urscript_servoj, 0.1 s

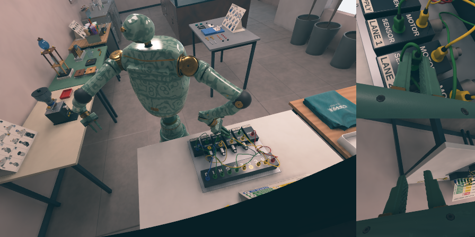R joints 82 12 131 87 -32 -126 49, 347 -405 150, 28 71 -65, -93 37 1, 26. L joints 37 69 -122 123 58 -123 51, 65 478 80, -6 76 -65, 100 7 0, 14. Torso joints 486. Base. Camera 760 521 985, -59 -34 -73, -37 92 -13
servoj([1.4269, 0.2167, 2.2816, 1.5140, -0.5538, -2.1945, 0.8485]) # right
rq_move(195) # right
servoj([0.6474, 1.2012, -2.1289, 2.1501, 1.0063, -2.1499, 0.8942]) # left
rq_move(223) # left
set_torso([0.486])
set_base([0.000, 0.000, 0.0000])

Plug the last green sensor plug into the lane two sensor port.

servoj([1.4276, 0.2155, 2.2813, 1.5163, -0.5536, -2.1946, 0.8476]) # right
servoj([0.6408, 1.1872, -2.1293, 2.1297, 1.0003, -2.1356, 0.8898]) # left
rq_move(255) # left
set_base([0.000, 0.000, -0.0002])
